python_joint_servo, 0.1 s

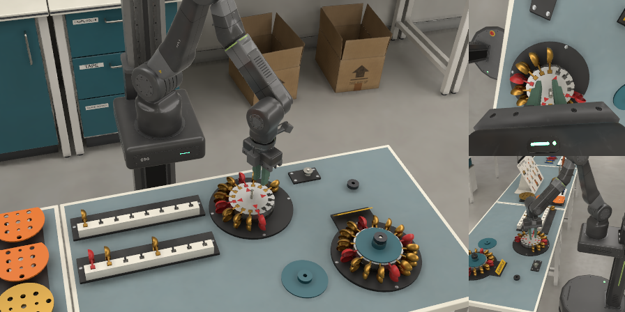R joints -37 35 97 1 47 100, 448 220 83, 0 2 -100, 89 45 0, 21. Torso joints 484. Base. Camera 1700 -256 1313, -72 23 -65, 27 96 3
arm.servo_j([-0.651, 0.611, 1.694, 0.025, 0.828, 1.737])
arm.gripper.move(0.021)
torso.move(0.484)
base.move(0.000, 0.000, 0.000)

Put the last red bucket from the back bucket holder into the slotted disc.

arm.servo_j([-0.520, 0.595, 1.728, 0.015, 0.818, 1.508])
